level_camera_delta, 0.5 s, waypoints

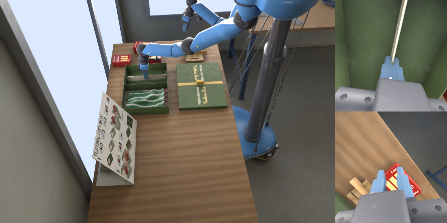R 76 1255 1926, -18 98 10, 45 0 89, 24. L -203 1360 1534, 0 100 0, -3 0 100, 2. Base. Camera 1397, -3 75 67, 100 4 0

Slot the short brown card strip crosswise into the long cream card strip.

R500500499500500500500 L501501500500500500516 B500499500
